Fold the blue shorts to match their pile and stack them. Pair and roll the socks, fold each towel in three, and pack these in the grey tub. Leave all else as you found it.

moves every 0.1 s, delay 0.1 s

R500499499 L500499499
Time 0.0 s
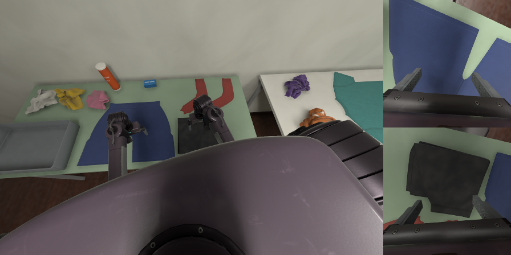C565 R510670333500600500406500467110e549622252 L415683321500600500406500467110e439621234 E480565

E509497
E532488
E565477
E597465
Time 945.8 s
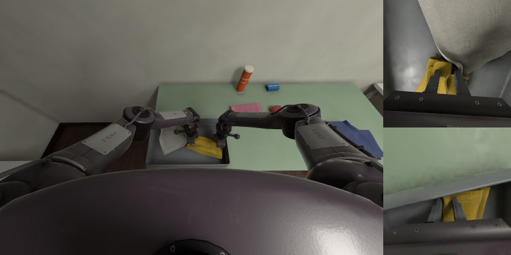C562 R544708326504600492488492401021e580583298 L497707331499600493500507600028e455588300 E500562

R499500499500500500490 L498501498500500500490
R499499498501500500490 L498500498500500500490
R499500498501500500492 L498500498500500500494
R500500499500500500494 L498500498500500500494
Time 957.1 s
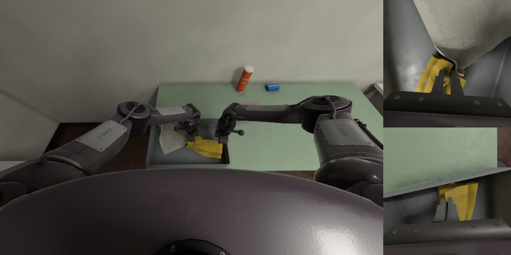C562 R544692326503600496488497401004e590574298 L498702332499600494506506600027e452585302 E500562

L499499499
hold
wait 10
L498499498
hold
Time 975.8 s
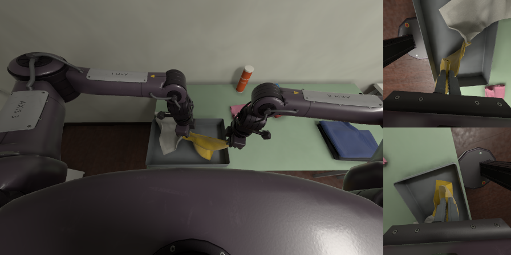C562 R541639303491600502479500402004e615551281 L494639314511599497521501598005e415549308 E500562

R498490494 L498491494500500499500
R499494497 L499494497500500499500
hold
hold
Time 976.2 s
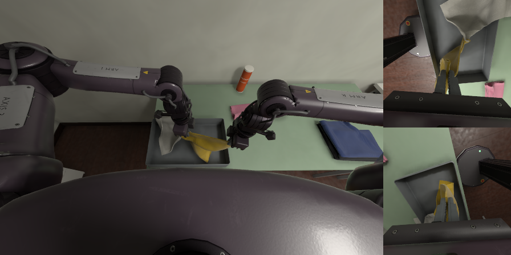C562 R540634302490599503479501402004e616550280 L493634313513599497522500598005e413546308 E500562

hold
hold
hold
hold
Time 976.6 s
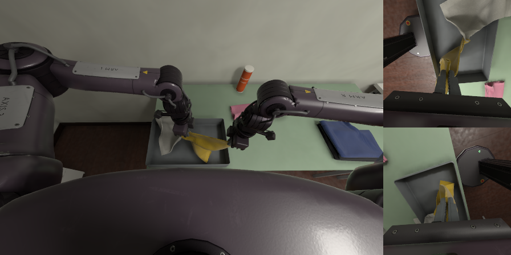C562 R540635301490599502479500402004e616550280 L493635313513599497522500598005e413546308 E500562

hold
hold
R499499499
hold
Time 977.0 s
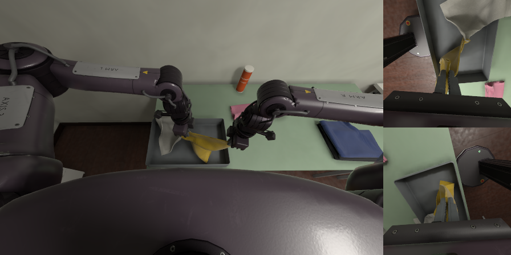C562 R541635301490599502479500402004e616550280 L493635313513599497522500598005e413546308 E500562

hold
hold
hold
R498504495502500500500 L498503494502499499500
R497508492505499499500 L496507488505499499500
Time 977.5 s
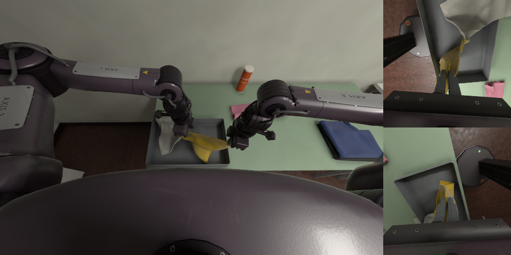C562 R540635301490599503479501402004e616550280 L493635312514599497521500598005e413547308 E500562

R496513488508498498500 L495512483508498499500
R494516486509498497500 L494515480510498499500
R494518485509499497500 L493517479510498499500
R494519486509498498500 L494518482510498499500
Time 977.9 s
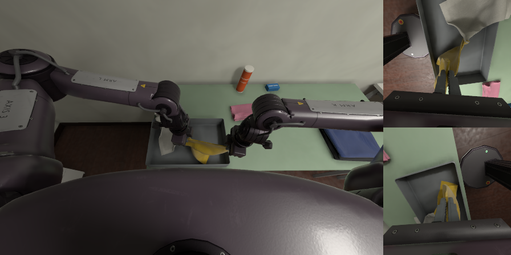C562 R539641297493599514482512402004e614555283 L491641305515598510519488597005e411551307 E500562

R495520488509498498500e492513508 L494519484510498499500
R496521488509499498500 L495519485509498499500
R495521489509499498500 L496520486509498499500
R495522489509499498500 L496521486509498499500
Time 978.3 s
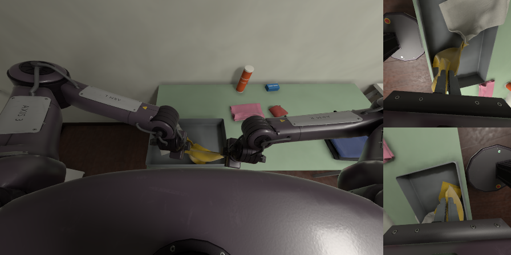C562 R537651291495596527484526405004e610562286 L489650299516596523515474595005e413558307 E500562

R495523490508499499500 L495521487509499499500
R495523490508499499500e495511502 L495522488508499499500e504516497
R496523491508499498500e486502514 L496523489508499499500e505515498
R496524491507499498500e471496529 L496524491508499499500e507514499
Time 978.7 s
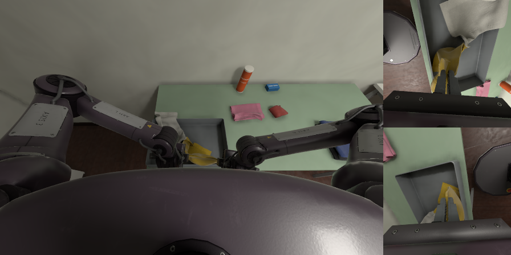C562 R535661288497592539487538408004e606568288 L487659294516592536513462592005e415566306 E500562

R496525493507500499500e456496538 L496524492508499499500e512509501
R497526494507500499500e443502539 L496524493507499499500e519504504
R498522493505499499500e438507530 L497519495506499499500e521501505
R497513496504499499500e444510520 L498512496504499500500e518501506
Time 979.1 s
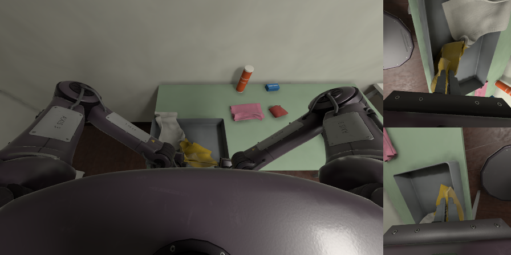C562 R534673285499588548488548413004e582569304 L486670291517587546511452587005e423570307 E500562

R498505498e468508509 L499506497502500500500e510499503
Re491503502 Le503498501
hold
hold
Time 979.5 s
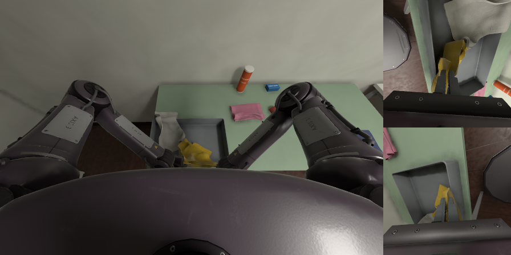C562 R534675284499586550489550414004e575571306 L486673290517586548511450586005e425570308 E500562

hold
hold
L500499500
hold
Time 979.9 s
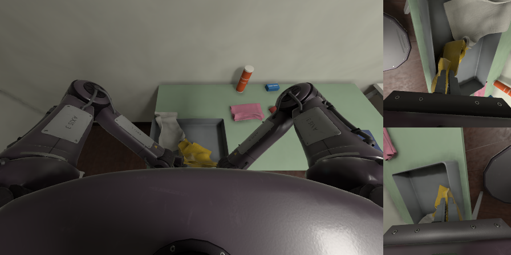C562 R534675284500587550489550414004e575571306 L486673290517586548511450586005e425570308 E500562

hold
hold
R501493501498501501500e512488500 L502493501498500500500
R502486503496501501500e520478502 L503485504496501501500
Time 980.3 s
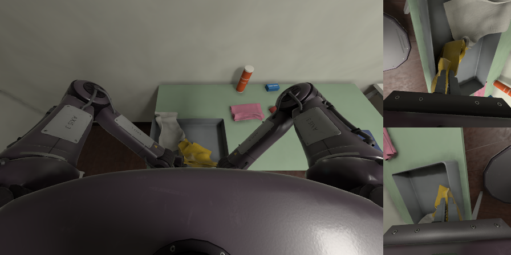C562 R534674284499587549488549413004e577570306 L486672291517587547511451587005e423570307 E500562

R503479506494501502500e520468501 L503478506494502502500
R503474507493501502500 L502474508493502501500e478495493
R502472508492501502500e534469490 L501473510493501501500e485488499
R502472508492501502500e543478479 L503473509492502500500
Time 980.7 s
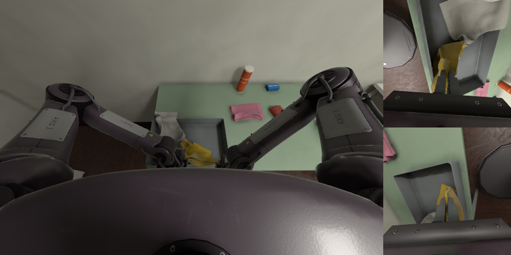C562 R535663288497592539486539409004e589557304 L488661295516591537514461591005e414568305 E500562

R503473508493501501500e541489477 L504476508492502500500
R502473509493501501500e532492477 L504478509493502499500
R501473509493501501500e526493479 L503480509493502498500
R500473510494501500500e516492486 L502482509493502497500
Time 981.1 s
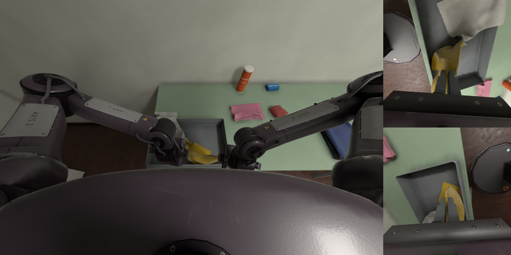C562 R536652292496596529484528405004e603552294 L488652299518595526516471594005e409560305 E500562

R499473509495501500500 L502485509493502496500
R498473510495501500500 L501488508493501495500
R498474510495501499500e498476501 L501490508493501495500
R498473510495501499500e496474502 L502492509493502494500
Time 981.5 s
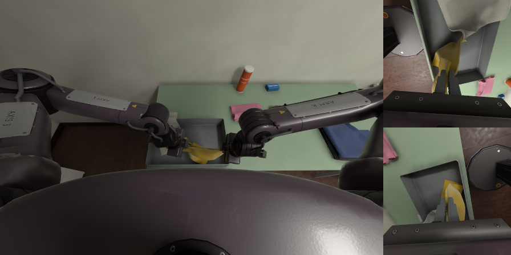C562 R536640297496598521483520404004e606544292 L490646303525596516517480597005e402556302 E500562

R495473510496500499500e495477502 L501493509494502492500
R493473511496500499500 L502493509495501491500
R491473511496500499500e492479503 L501493509495501491500
R490473511496500499500e487474504 L501494509495501490500
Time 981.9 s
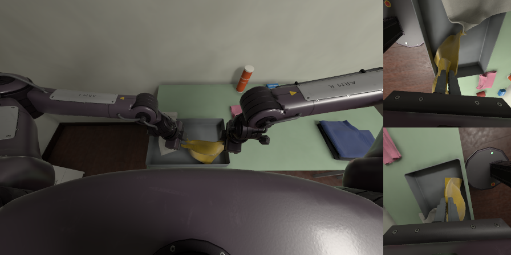C562 R533628302498599515483514403004e604534293 L491643308537593507517486598005e395555296 E500562

R489474511496500499500e486474504 L501495509495501489500
R487474511496501499500e484475504 L501496509495501489500
R487476511497501499500e482474503 L501497508495501489500
R487478511497500498500e482472502 L501498508495501490500
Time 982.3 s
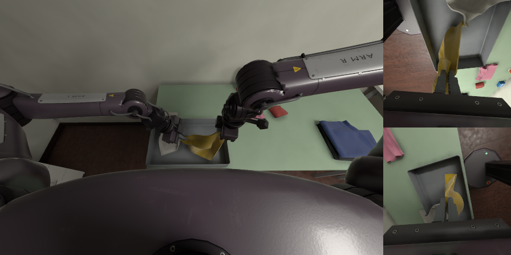C562 R528617307500600509482509402004e597523294 L491642312552586499517491598005e389557290 E500562

R486479510497500498500e479475502 L502498508495501490500
R485480510497500498500e480482504 L502499507496501490500
R483482509497500499500e479484504 L502499507496501490500
R481483509498500499500e476484504 L502500507496501490500
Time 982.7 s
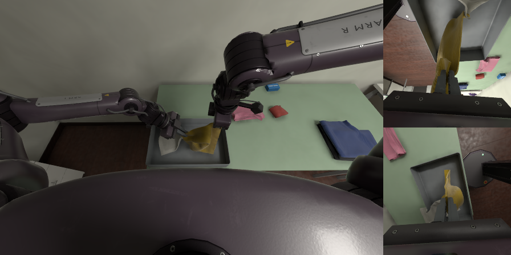C562 R522608312502600504482505402004e588513295 L492641316564577493517495598005e386559287 E500562

R479484509498500498500e474488506 L501500507496500490500
R477484508498500498500e470486505 L501499507496500490500
R475485508498500499500e467483502 L501499507496500489500
R475487508498500499500e468487502 L502499506496500489500
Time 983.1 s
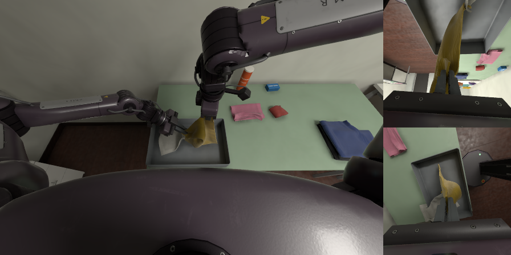C562 R511602317505600501482502402004e576506297 L493642319575565488517498598005e386562286 E500562

R480490506498500499500 L502500504497500492500
R486493504 L502499502498500495500
R494496501 L502499501
R500498499500500500500
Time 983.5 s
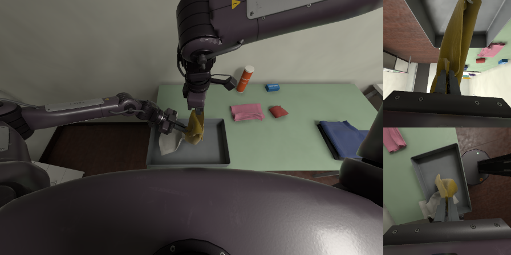C562 R505599319506600499482500402004e568504297 L493641321581557486517500599005e387564285 E500562

R502499498
hold
hold
hold
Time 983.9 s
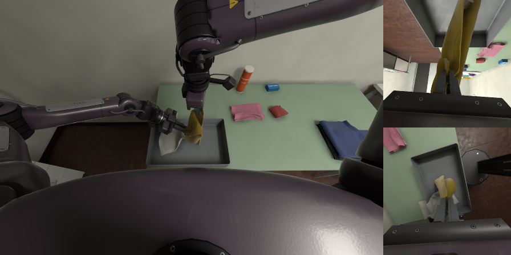C562 R504599319506600499482500402004e568504298 L493641321581558486517500599005e386564285 E500562

L501500498
R502499499 L502500498
hold
hold
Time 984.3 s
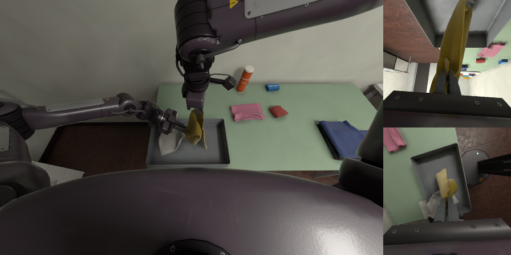C562 R505599319506600499482500402004e568504298 L493642321581558486517500599005e386564285 E500562

R502499498
hold
hold
hold
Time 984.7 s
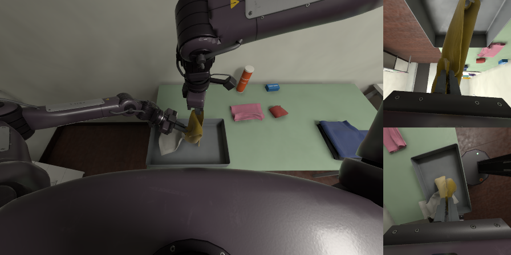C562 R505599319506600499482500402004e568504298 L493642321581558486517500599005e386564285 E500562

hold
hold
hold
hold
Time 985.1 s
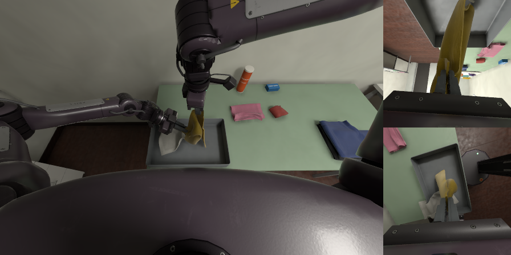C562 R505599319506600499482500402004e568504297 L493642321581558486517500599005e386564285 E500562

hold
hold
hold
hold
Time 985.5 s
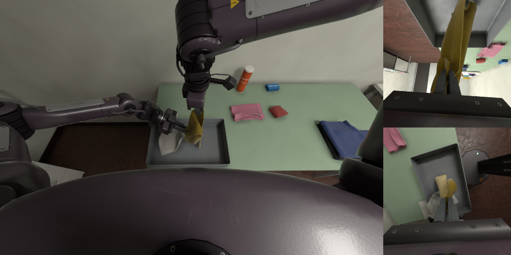C562 R505599319506600499482500402004e568504297 L493642321581558486517500599005e386564285 E500562

hold
hold
hold
hold
